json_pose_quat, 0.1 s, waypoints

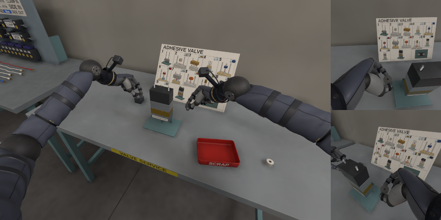R 650 72 148, -7 57 -82, 99 12 0, 11, tips 15 29 124, 16 65 125, 7 45 63, -10 43 56, -22 42 51. L 670 301 148, 6 -57 -82, -99 -12 1, 12, tips 16 -28 124, 16 -65 125, 7 -45 63, -10 -42 56, -22 -41 51. Base. Head 16 39. Camera 133 24 535, 75 22 -63, 28 -96 0
{"right": {"position": [0.650, 0.072, 0.148], "rotation": [0.226, -0.631, -0.715, -0.200], "gripper": 0.011, "thumb": [0.015, 0.029, 0.124], "index": [0.016, 0.065, 0.125], "middle": [0.007, 0.045, 0.063], "ring": [-0.010, 0.043, 0.056], "little": [-0.022, 0.042, 0.051]}, "left": {"position": [0.670, 0.301, 0.148], "rotation": [0.202, 0.713, -0.633, 0.224], "gripper": 0.012, "thumb": [0.016, -0.028, 0.124], "index": [0.016, -0.065, 0.125], "middle": [0.007, -0.045, 0.063], "ring": [-0.010, -0.042, 0.056], "little": [-0.022, -0.041, 0.051]}, "base": [0.000, 0.000, 0.000], "head": [0.281, 0.680]}

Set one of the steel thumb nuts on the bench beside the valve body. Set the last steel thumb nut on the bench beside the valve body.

{"right": {"position": [0.655, 0.072, 0.055], "rotation": [0.216, -0.665, -0.683, -0.211], "gripper": 0.000, "thumb": [0.019, 0.049, 0.118], "index": [0.019, 0.046, 0.118], "ring": [-0.010, 0.044, 0.056], "little": [-0.021, 0.041, 0.052]}, "left": {"position": [0.672, 0.301, 0.055], "rotation": [0.211, 0.681, -0.667, 0.215], "gripper": 0.000, "thumb": [0.019, -0.048, 0.118], "index": [0.019, -0.046, 0.119], "middle": [0.007, -0.044, 0.063], "ring": [-0.011, -0.043, 0.056], "little": [-0.021, -0.041, 0.051]}, "base": [0.000, 0.000, 0.001], "head": [0.295, 0.680]}
